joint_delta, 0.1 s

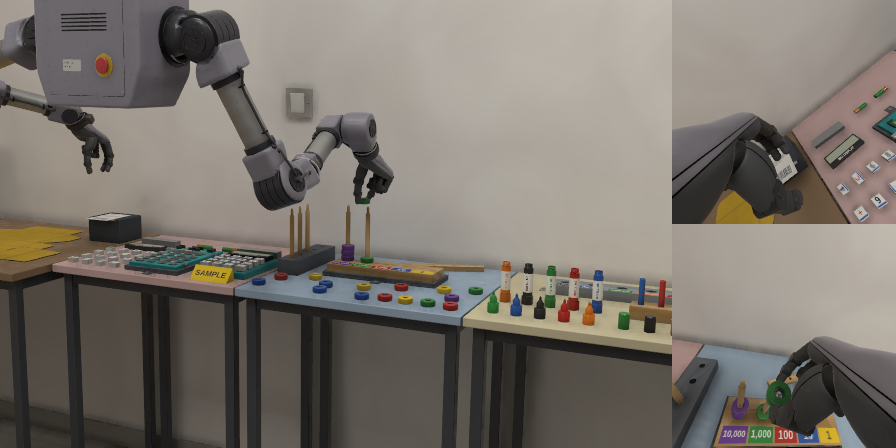R joints 11 20 106 21 -78 30, 537 -345 204, 4 29 -96, 95 -30 -5, 16, tips 15 25 124, 22 68 125, 5 44 63, -12 42 56, -28 39 51. L joints -25 76 120 40 -45 43, 439 462 243, 0 0 -100, -100 0 0, 48, tips 15 -15 124, 23 -78 125, 5 -78 125, -11 -40 66, -27 -38 59. Torso joints 531. Base. Camera -1507 -1339 526, 87 46 -17, 47 -88 1

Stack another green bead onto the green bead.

R540494448506509472485t503516496i499484495m500500500r500499500l500500500 L485518500494516520499t500500500m500500500r500500500l500500500 B500500500
